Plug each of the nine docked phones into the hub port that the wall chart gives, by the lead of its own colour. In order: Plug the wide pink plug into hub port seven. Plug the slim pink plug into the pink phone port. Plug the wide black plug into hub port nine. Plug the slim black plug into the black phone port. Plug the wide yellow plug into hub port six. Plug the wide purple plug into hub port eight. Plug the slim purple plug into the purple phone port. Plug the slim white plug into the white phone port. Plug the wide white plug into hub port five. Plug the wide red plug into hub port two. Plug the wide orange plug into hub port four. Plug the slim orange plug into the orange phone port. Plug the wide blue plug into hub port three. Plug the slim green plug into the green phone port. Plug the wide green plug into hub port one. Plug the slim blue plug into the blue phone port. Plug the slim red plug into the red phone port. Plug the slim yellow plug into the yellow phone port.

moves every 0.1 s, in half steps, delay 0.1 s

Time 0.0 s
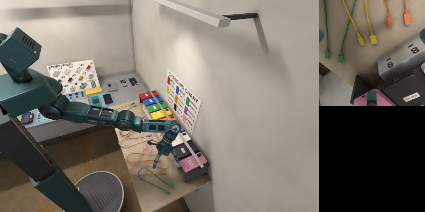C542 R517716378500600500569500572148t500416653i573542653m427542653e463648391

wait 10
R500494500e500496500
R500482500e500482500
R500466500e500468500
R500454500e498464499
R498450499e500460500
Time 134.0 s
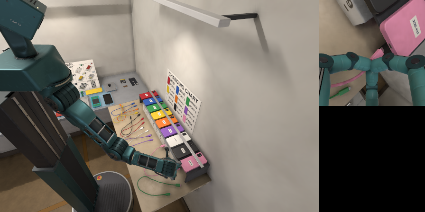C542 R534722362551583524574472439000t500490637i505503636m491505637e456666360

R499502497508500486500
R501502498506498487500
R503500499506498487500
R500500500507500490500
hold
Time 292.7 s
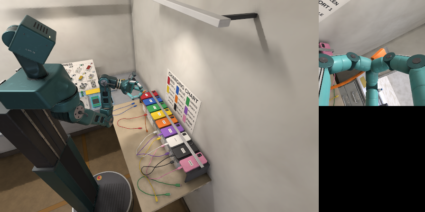C542 R484634433587500450457450425000t500491636i505503634m492505636e420687427

R503510499
R501508498
hold
hold
hold
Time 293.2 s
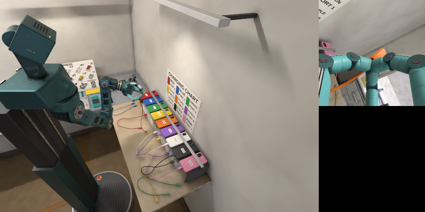C542 R484636433587500450457450425000t500491636i505503634m492505636e420689425

hold
R500516500502504501500
R498534499503508503500
R496556498504510506500
R492576498507508510500
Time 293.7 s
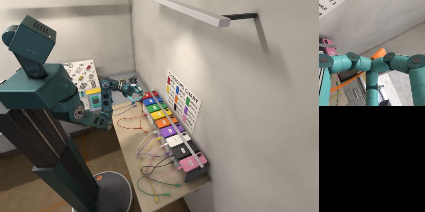C542 R484641432585502447455450426000t500491636i505503634m492505636e419690423

R487590500509504515500
R479596502511496518500
R473594505512486521500
R470590508514482522500
R475582511515482525500
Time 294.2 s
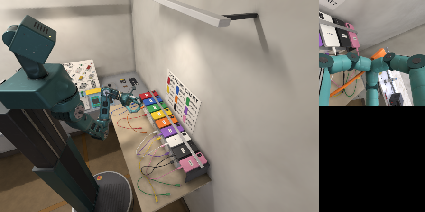C542 R479666433585520451465451420000t500491636i505503634m492505636e414698410

R483574512515486529500
R493570510514492531500
R502570510514494533500
R509566509515494533500
R515560507515492533500
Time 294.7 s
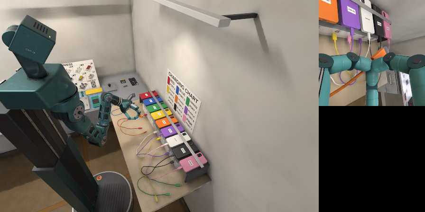C542 R476687437580548463486456411000t500491636i505503634m492505636e413701401

R518556504514488533500
R522552501512486532500
R522548504512486532500
R521546507511484529500
R517548510509482528500
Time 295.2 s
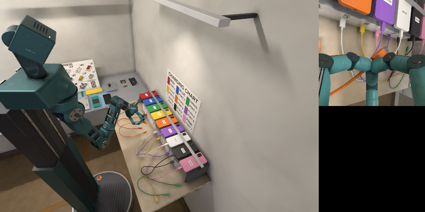C542 R481704439563575480510467406000t500491636i505503634m492505636e419701396

R515548511509480528500
R511548514506476525500
R508548517504472520500
R502546519502470514500
R501542518500468509500
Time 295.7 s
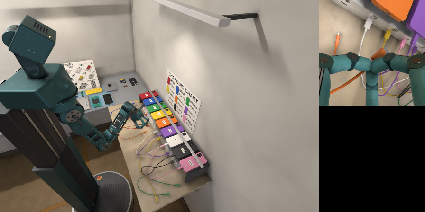C542 R484716443550587495535475410000t500491636i505503635m492505636e422701394

R498540519500466504500
R494538522501466503500
R492544527501466503500
R490552535500466500500
R492558541501466498500
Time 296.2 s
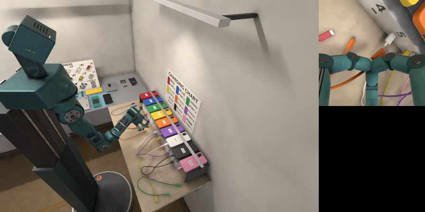C542 R482728449545589510562477425000t500491636i505503635m492505636e422701392

R496560542501468498500
R512552536503478495500
R527538528504488491500
R529524518504494491500
R525512512503498493500
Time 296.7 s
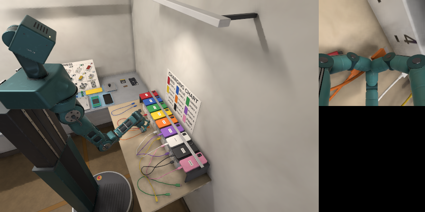C542 R485742459547586521575474439000t500491636i505503635m492505636e423701393

R513504506504500495500
R504500502
hold
hold
R500500500502498496500
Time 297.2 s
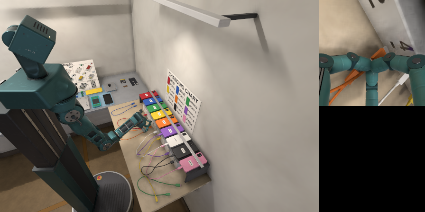C542 R488742461549584523574473439000t500491636i505503635m492505636e424701394

R500500500503496493500
R498498499503496488500
R499498497503494488500
R497500497505494489500
R498498499505494489500
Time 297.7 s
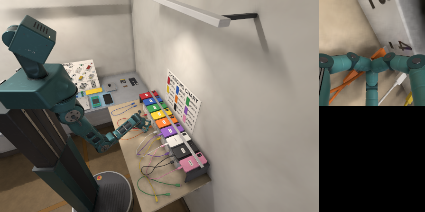C542 R488742460555579528575469441000t500491636i505503635m492505636e420702391

R500500500505494489500
R500500500504496491500
hold
hold
hold
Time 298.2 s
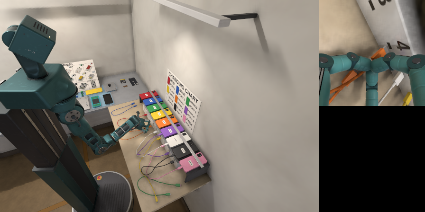C542 R488742460559574532574466442000t500491636i505503635m492505636e418703389

R503500503
R505500504
R505500504
R505500504
R509500504
R513500506
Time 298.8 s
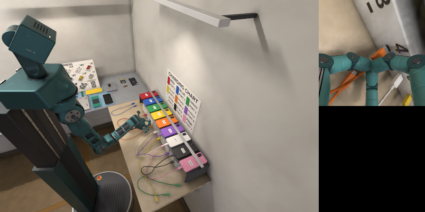C542 R489742461559574532574466442000t500491636i505503635m492505636e419702390

R515498507
R516498508
R520500509
R520500509
R521498507501502498500
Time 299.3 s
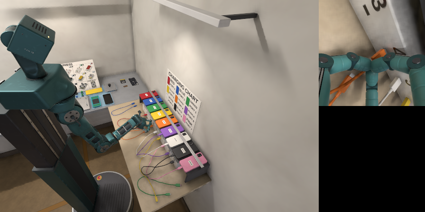C542 R491742462558575532575466443000t500491636i505503634m492505636e421702392

R515498505
R507496503
R504498502t500515488i483490485m520489482
R500498500
R498498499
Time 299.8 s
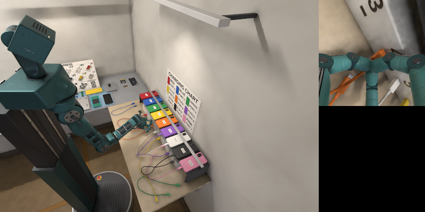C542 R491742463559574531574466442000t500491636i505503635m492505636e421702391

Rt500516488i483490484
R498500499
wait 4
R498500499
hold
hold
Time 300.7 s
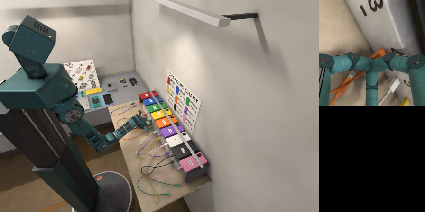C542 R491742462559574531574466442000t500491637i505503635m492505637e421702391

Rt500514488i484491485m518489483
Rt500506493i493496492m509495490
Rt500497498i504502499m498501497
Rt500493499i508505501m494503499
Rt500492500m493504500
Rm495503502
Rt500499501m498501501
hold
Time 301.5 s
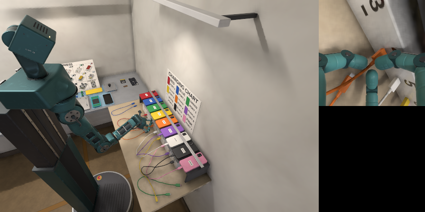C542 R491742462559574531574466442016t500483636i513507636m486508636e420702391

R496496498
R487488494
R476482489499498502500
R469476486497494503500
R465478480495488506500
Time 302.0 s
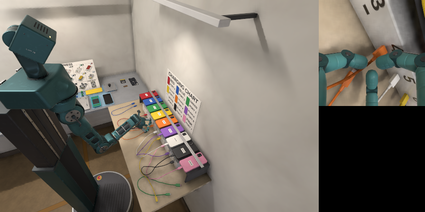C542 R487739461558575532575466443015t500484637i513508636m486508636e418702389

R465486471492480512500
R468496463488474517500
R472504461487472518500
R479510468488474517500
R487518481489476515500
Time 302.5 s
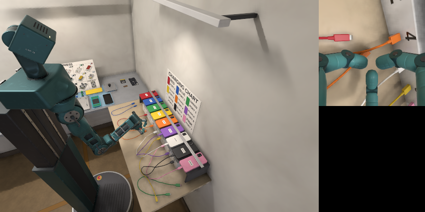C542 R479737453543583535587471460015t500484637i513508636m486508636e418703388

R494520493491482511500
R501518498494488508500
R500514500496492505500
hold
R500500500
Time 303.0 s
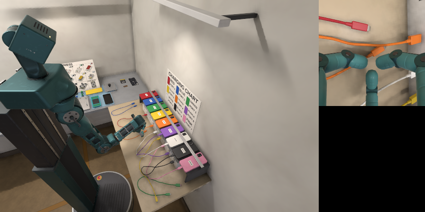C542 R476742451530589535594477476015t500484637i513508636m486508636e423702390

hold
hold
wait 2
R502500501
hold
R502500501
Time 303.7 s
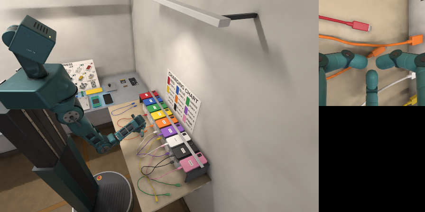C542 R477742451530589534594477477015t500484637i513508636m486508636e423701390

hold
hold
R509514504
R516528509500498500500
R515528511
R509524509500498500500
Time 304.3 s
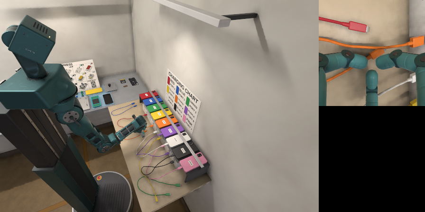C542 R479745452530589535595477477015t500484637i513508636m486508636e424701391

R506518505500498500500
R503514503
hold
R500502500
hold
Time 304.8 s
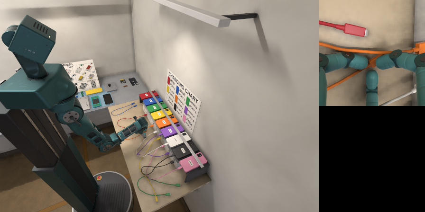C542 R480749453529589535595477478015t500484637i513508636m486508636e426700392

hold
Rt500505500i496498500m504498500
R500504500
Rm504498500
R500504500t500503498i496498497m504498498
Rt500507495i490494493m510494493
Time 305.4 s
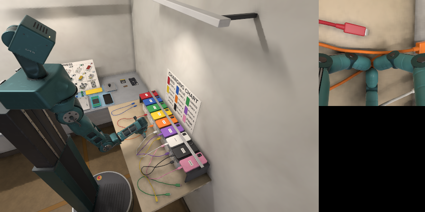C542 R480749453530589535595477478007t500489637i510506636m489506636e426700392

Rt500507495i490494493
Ri493496495
Ri495497497m508496494
Rt500505497i497498498m506496496
Rt500504498i498499499m505497497
Rt500503498i499499500m504498497
Rt500506496i495497497m508495494
R499500502t500511492i489493491m515492488
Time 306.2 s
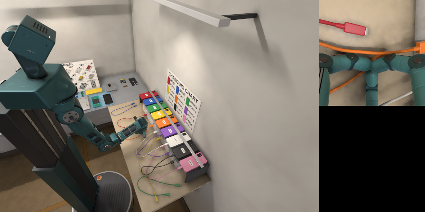C542 R480750453530589535595477478002t500490636i506503634m491505636e426700392

R499498502t500514489i485491486m518489483
R500494500t500513490i487492488m517490485
R500490500t500511493i490494492m514492489
R500488500
R500490500t500511492
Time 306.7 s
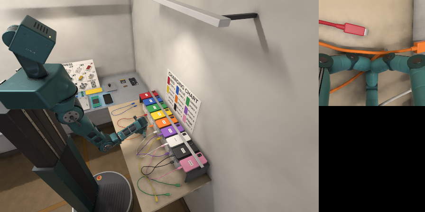C542 R480748453529589535595477478001t500490636i505503634m491505636e426701392

Ri489494491m514492488
Rt500512492
hold
hold
Rt500510492i491495492m513493489
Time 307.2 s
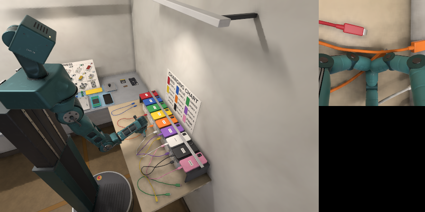C542 R480747453529589535595477478001t500491637i505503634m491505637e426700392

Rt500504496i497499497m506497494
Rt500496499i505503501m498501499
Rt500494500i508505502m495503500
Rt500493500m494503500
Rt500496501
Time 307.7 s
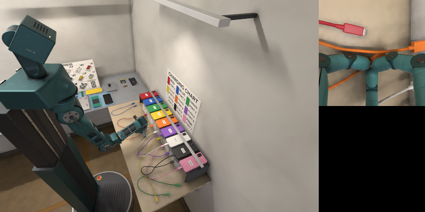C542 R480747453529589535595477478009t500486636i510506635m489507636e426700392

Rm498501500
hold
R499498497
R497492497
R494488493
R491488491
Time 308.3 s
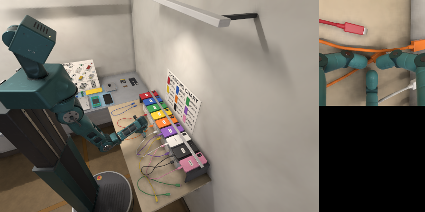C542 R480747453529589535595477478016t500483637i513508636m486508636e426701392

R490492493
R495496497
hold
hold
R510508507500498500500
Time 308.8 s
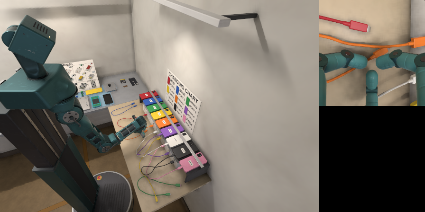C542 R478745451529589535595477478016t500484637i513508636m486508636e424701391

R517514512500496500500
R517516512500496500500
R510516507500496500500
R506514505
R503510503
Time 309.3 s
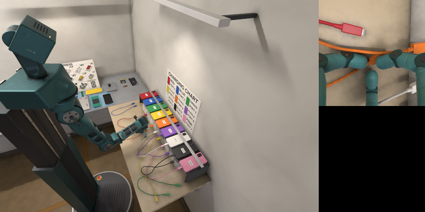C542 R481749454528589536596477481016t500484637i513508636m486508636e428700393

hold
Rm501500500
R502504501
hold
Ri501501500
Rt500503500i498499500m502499500
Rt500505500i496498500m504498500
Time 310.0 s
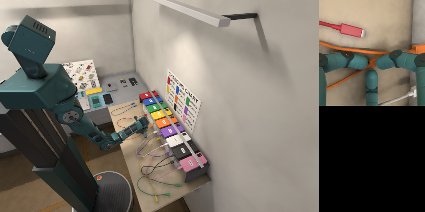C542 R481749454528589536596477481015t500484636i513508636m486508636e428700393

R500504500
R500506500t500502498i497498498m503498498
Rt500507495i489494492m510494493
Rt500512492i484491487m515491488
Rt500513491i485491487m516491486
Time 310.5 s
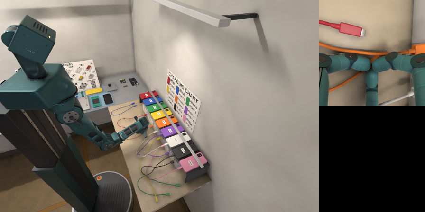C542 R482750454529589536595477481002t500489635i506503632m491505635e428700393

Rt500512492i489493491m515491488
Rt500510493i491495493m513492490
Rt500509495i492496495m512493492
R499506502t500507495i494496496m510494493
Rt500508495
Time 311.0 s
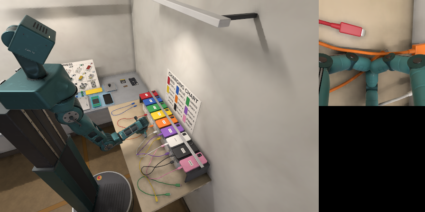C542 R482750454529589535595477481001t500490636i505503633m491505636e428700393

R499504502t500513491i488493489m516491486
R499500502t500514489i485492487m518489483
R499496502t500515489
R499492502m519489483
R500490500t500512491i488493490m515491487
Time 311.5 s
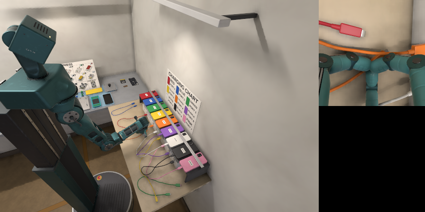C542 R482749454528589536596477481001t500490636i505503634m491505636e428700393

R500490500t500511492i489494491m514492488
hold
R500498500
hold
hold
R496490494
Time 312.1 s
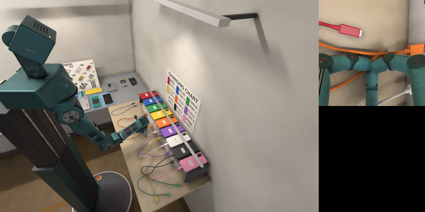C542 R482747454528589536596477481001t500490636i505503634m491505636e428700393

R493480490500502500500
R494466493501508498500
R499456497501516498500
R506454496503524497500
R515456491504526495500
